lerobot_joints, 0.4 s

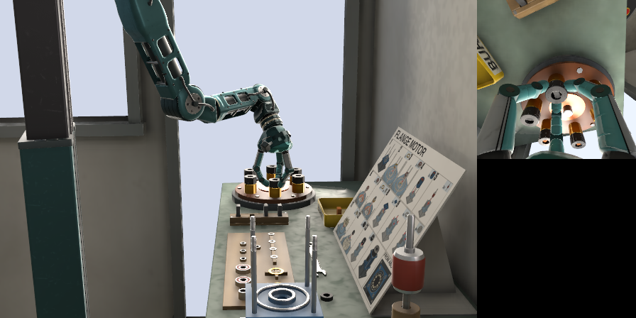R joints -28 18 76 -40 -95 -91, 467 127 72, 0 0 -100, -44 90 0, 28, tips 0 -23 150, 19 11 150, -19 11 151. Torso joints 777. Camera -9 -1375 505, 23 95 -23, 97 -24 -2
{"j1.pos": -28.1, "j2.pos": 18.2, "j3.pos": 76.0, "j4.pos": -40.0, "j5.pos": -94.7, "j6.pos": -91.2, "grip.pos": 19, "thumb_x.pos": 0.0, "thumb_y.pos": -22.6, "thumb_z.pos": 150.3, "index_x.pos": 19.4, "index_y.pos": 11.2, "index_z.pos": 150.4, "middle_x.pos": -18.9, "middle_y.pos": 10.9, "middle_z.pos": 150.6, "t1.pos": 777.1}

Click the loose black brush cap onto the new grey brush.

{"j1.pos": -28.0, "j2.pos": 18.5, "j3.pos": 75.5, "j4.pos": -40.0, "j5.pos": -94.4, "j6.pos": -91.0, "grip.pos": 20, "thumb_x.pos": 0.0, "thumb_y.pos": -23.6, "thumb_z.pos": 150.3, "index_x.pos": 21.0, "index_y.pos": 11.5, "index_z.pos": 150.9, "middle_x.pos": -20.3, "middle_y.pos": 11.6, "middle_z.pos": 151.1, "t1.pos": 777.5}
